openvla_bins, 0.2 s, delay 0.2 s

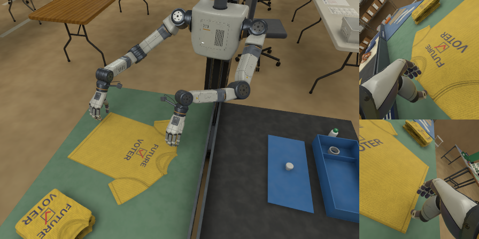R -427 -27 1307, 0 70 71, -41 65 -64, 49, tips 15 15 124, 21 79 125, 4 79 125, -12 80 122, -27 82 109. L -36 97 1182, 0 70 71, 41 -65 64, 49, tips 15 -15 124, 21 -79 125, 4 -79 125, -12 -80 122, -28 -82 109. Camera 1769, 0 -70 -71

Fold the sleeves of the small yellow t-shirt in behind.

135 136 120 128 125 125 131 128 128 128 128 128 128 128 128 128 128 128 128 128 128 128 139 132 125 130 124 125 131 128 128 128 128 128 128 128 128 128 128 128 128 128 128 128
